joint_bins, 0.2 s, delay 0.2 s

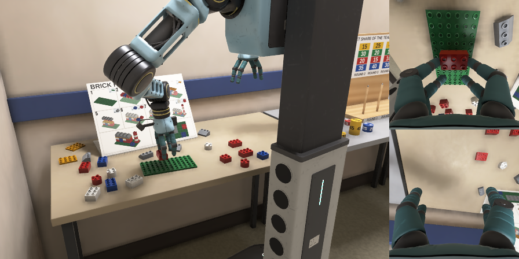R joints 42 54 -56 127 -115 100 153, 367 -186 257, 0 0 -100, 0 100 0, 112, tips 19 -66 131, 19 66 131, -19 66 131, -19 -66 131. L joints -8 56 -36 115 43 -70 -154, 287 258 59, -2 -9 -100, 97 -25 0, 43, tips 19 29 131, 19 -30 131, -19 -23 130, -19 23 130. Torso joints 814. Base. Camera -605 715 510, 79 -51 -35, -55 -84 -2

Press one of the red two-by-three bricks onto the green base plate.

128 128 128 128 128 128 128 255 128 128 128 128 128 128 128 128 128 128 128 128 128 128 128 128 128 128 128 66 128 128 128 128 128 128 128 128 128 128 128 128 128 128 128 128
